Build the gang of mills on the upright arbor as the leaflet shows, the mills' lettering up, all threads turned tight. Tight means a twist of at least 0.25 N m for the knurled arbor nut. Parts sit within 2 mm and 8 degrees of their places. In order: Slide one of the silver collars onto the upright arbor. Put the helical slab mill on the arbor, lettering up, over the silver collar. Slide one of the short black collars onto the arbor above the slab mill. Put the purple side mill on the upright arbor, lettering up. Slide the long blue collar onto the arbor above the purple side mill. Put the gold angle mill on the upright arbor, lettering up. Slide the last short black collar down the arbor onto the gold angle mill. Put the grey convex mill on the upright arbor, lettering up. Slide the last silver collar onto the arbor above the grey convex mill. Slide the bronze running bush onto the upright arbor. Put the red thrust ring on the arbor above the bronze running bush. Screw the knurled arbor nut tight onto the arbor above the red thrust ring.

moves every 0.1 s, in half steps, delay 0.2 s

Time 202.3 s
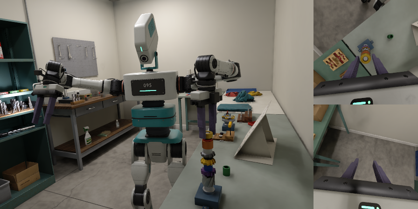C512 R367559467483588456407500536057e358520566 L541575434500600500572500569050e585519494

L500500500500392500500
L500500500500392500500e499490503
L500500500500392500500
L500500500499392503500
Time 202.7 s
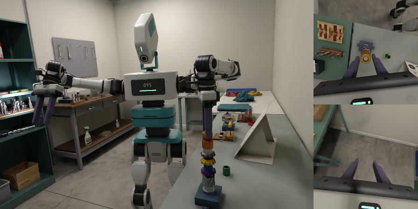C512 R367560467483588456407500536057e358520567 L541575434500600500499500600050e585518494

L499500498498392501500
L500500500500392500500
L500500500500394500500e499488504
L500500500500394500500
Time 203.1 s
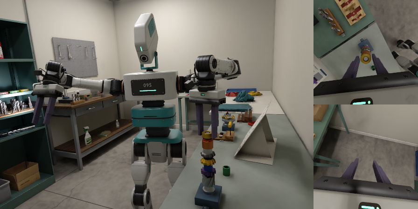C512 R367560467483588456407500536057e358520567 L541575434500600499426500568050e585516495

L500498500500392500500
L500500500500392500500
L500500500501392502500
L500500500498392501500
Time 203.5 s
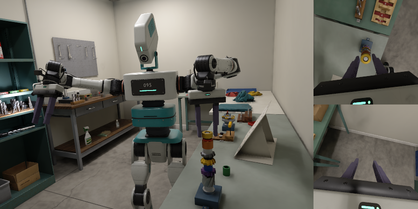C512 R366559467483588456407500536057e358520567 L541575434500600500400500493050e585514495

L500500500500392500500e499488504
L500500500500392500500
L500500500500392500500
L500502500500394500500
